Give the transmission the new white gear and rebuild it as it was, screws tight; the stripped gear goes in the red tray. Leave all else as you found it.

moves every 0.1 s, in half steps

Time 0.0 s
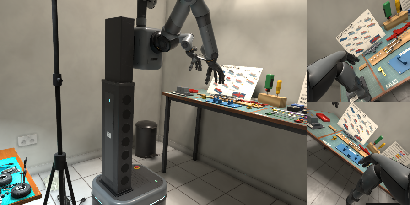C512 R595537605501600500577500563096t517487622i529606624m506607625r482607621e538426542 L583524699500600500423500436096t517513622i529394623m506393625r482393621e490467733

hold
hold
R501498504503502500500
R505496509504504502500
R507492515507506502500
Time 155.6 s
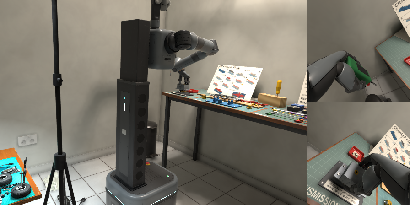C512 R570564740501600499578500563051t518512624i527580625m506580624r486543557e598484652 L548514815501600500429500429036t516482623i526430624m506430625r484413621e451465758

R502532499
R499520498
R499514498
R499510498
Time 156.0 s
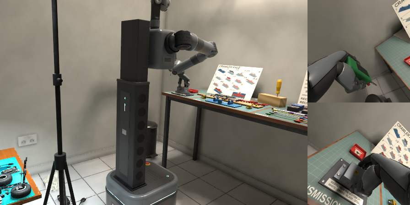C512 R570569740501600499578500563051t518512624i527580625m506580624r486543557e597487653 L548514815501600500429500429036t516482623i526430624m506430625r484413621e451465758

R502506499t500517498
hold
hold
hold
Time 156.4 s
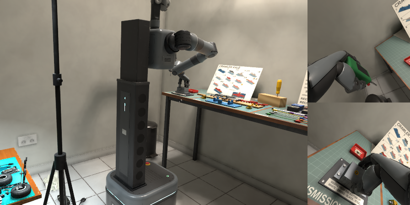C512 R570569740501600500578500563051t518512624i527579624m506580624r486543557e597488653 L548514815501600500429500429036t516482623i526430624m506430625r484413621e451465758

hold
hold
hold
hold
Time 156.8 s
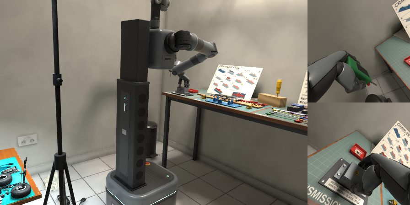C512 R570569740501600500578500563051t517512624i527579624m506580624r486543557e597488653 L548514815501600500429500429036t516482623i526430624m506430625r484413621e451465758

hold
hold
hold
hold
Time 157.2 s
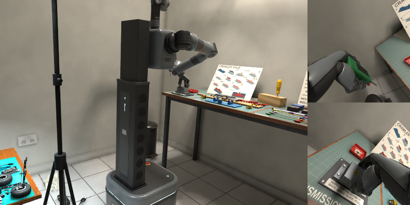C512 R570569740501600500578500563051t517512624i527579624m506580624r486543557e597488653 L548514815501600500429500429036t516482623i526430624m506430625r484413621e451465758

hold
hold
hold
hold
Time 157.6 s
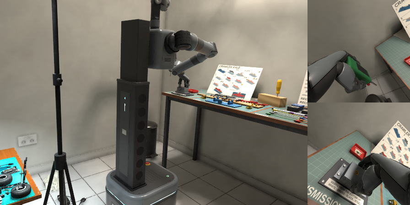C512 R570569740501600500578500563051t517512624i527579624m506580624r486543557e597488653 L548514815501600500429500429036t516482623i526430624m506430625r484413621e451465758

hold
hold
R499500498
hold
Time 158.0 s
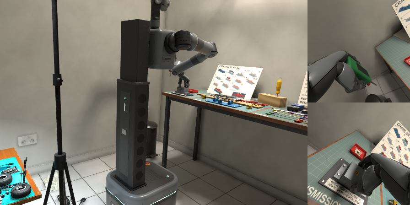C512 R570569740501600500578500563051t517512624i527579624m506580624r486543557e597488653 L548514815501600500429500429036t516482623i526430624m506430625r484413621e451465758

hold
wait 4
R499502498t500509500i500496500m500496500
Rt501500500i500499500m500499500
Rt500499500i500501500m500501500
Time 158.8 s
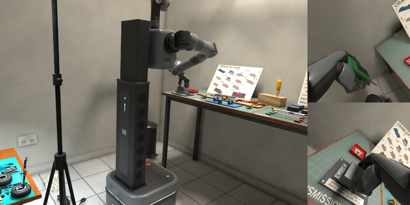C512 R570569740501600500578500563052t517511624i527580625m506580625r486543557e597488653 L548514815501600500429500429036t516482623i526430624m506430625r484413621e451465758

Rt500499500i500502500m500502500
Rt500498500i500502500m500502500
Rt500497500i500503500m500503500
R500498500t500493500i501508500m500508500r500499504
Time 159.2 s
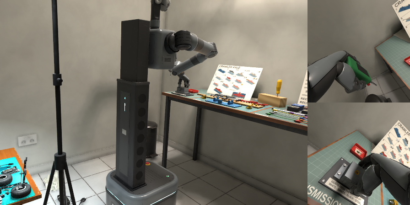C512 R570570740501600499578500563057t517509624i527583625m506583625r486543557e597488653 L548514815501600500429500429036t516482623i526430624m506430625r484413621e451465758

Rt500488500i501513500m500513500r500499505
R502498499t500485500i501515500m500516500r500499505
Rt500488499i501511500m500512500r500499505
Ri501506500r500499504
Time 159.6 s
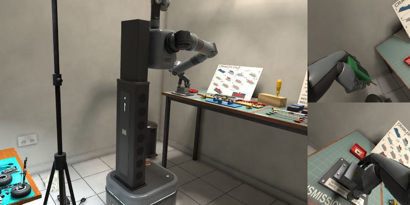C512 R570570740501600499578500563091t517493624i528600625m506600625r487541563e597488653 L548514815501600500429500429036t516482623i526430624m506430625r484413621e451465758

Rr500499503
R499484498r500499502e503484500 L504496486
R499456498e509470495 L514496463500504500500
R502440499509502508500r500500501e521472481 L526496436500510500500
